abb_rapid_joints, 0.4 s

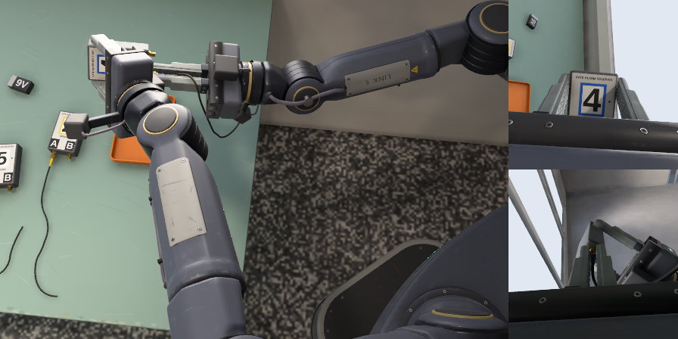R joints -1 99 68 65 115 22 150, 617 302 279, 51 83 23, -86 51 5, 7. L joints 52 34 52 97 48 -20 151, 660 367 315, 92 7 -40, 38 -45 81, 54. Torso joints 536. Camera 198 406 975, 29 -19 -94, -55 -83 0
T_ROB_R: MoveAbsJ [-1.2,99.5,68.1,65.0,114.9,21.5,150.1], vmax, fine, tool0;
T_ROB_R: g_MoveTo 7.4;
T_ROB_L: MoveAbsJ [52.1,33.9,52.2,96.9,48.3,-20.3,150.9], vmax, fine, tool0;
T_ROB_L: g_MoveTo 54.3;
Set_torso [536.1];

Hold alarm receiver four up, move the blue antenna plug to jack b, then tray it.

T_ROB_R: MoveAbsJ [-5.0,92.3,55.3,65.2,119.6,28.9,114.0], vmax, fine, tool0;
T_ROB_R: g_MoveTo 0.5;
T_ROB_L: MoveAbsJ [52.1,34.1,52.4,96.9,48.1,-20.7,151.2], vmax, fine, tool0;
T_ROB_L: g_MoveTo 44.3;
